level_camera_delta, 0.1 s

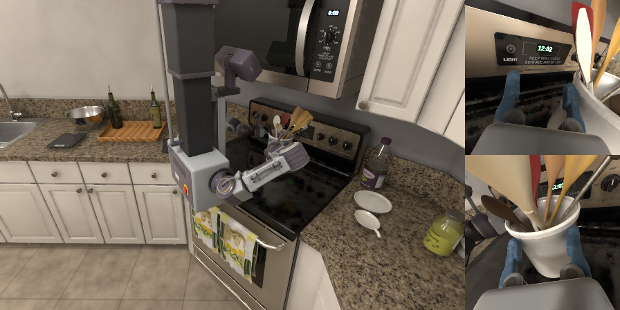R 247 592 1170, 32 14 94, 94 1 -33, 72. L 238 594 1338, 95 6 31, 31 2 -95, 69. Base. Camera 794, 1 50 87, 100 -1 0

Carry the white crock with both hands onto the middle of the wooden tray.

R497497505500497499500 L501497494499502499503 B498541567
